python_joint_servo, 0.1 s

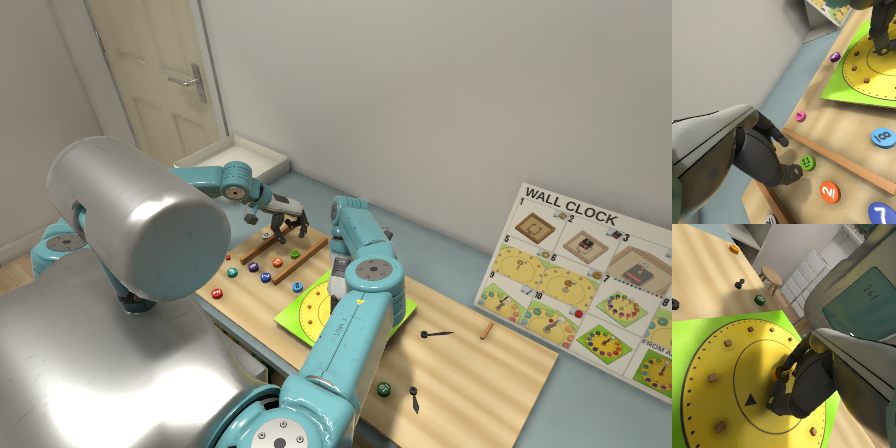R joints 95 -11 -100 42 111 -111 -147, 475 -4 42, 1 0 -100, -93 -38 -1, 11, tips 17 28 107, 17 64 108, 7 44 74. L joints 83 59 -77 109 63 -58 30, 556 234 81, 0 0 -100, -91 42 0, 21, tips 15 -22 124, 15 -72 126, 6 -44 74. Torso joints 228. Base. Camera -8 -421 801, 58 52 -62, 64 -77 -4
right.servo_j([1.651, -0.199, -1.739, 0.726, 1.937, -1.937, -2.565])
right.gripper.move(0.011)
right.move_thumb(0.017, 0.028, 0.107)
right.move_index(0.017, 0.064, 0.108)
right.move_middle(0.007, 0.044, 0.074)
left.servo_j([1.451, 1.026, -1.335, 1.906, 1.099, -1.006, 0.517])
left.gripper.move(0.021)
left.move_thumb(0.015, -0.022, 0.124)
left.move_index(0.015, -0.072, 0.126)
left.move_middle(0.006, -0.044, 0.074)
torso.move(0.228)
base.move(0.000, 0.000, 0.000)

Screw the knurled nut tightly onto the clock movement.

right.servo_j([1.627, -0.122, -1.669, 0.764, 1.992, -1.862, -2.309])
right.gripper.move(0.000)
right.move_thumb(0.018, 0.035, 0.103)
right.move_index(0.019, 0.056, 0.104)
right.move_middle(0.007, 0.044, 0.072)
left.servo_j([1.451, 1.024, -1.335, 1.905, 1.099, -1.006, 0.517])
left.move_thumb(0.015, -0.021, 0.124)
left.move_index(0.015, -0.072, 0.125)
left.move_middle(0.006, -0.044, 0.075)
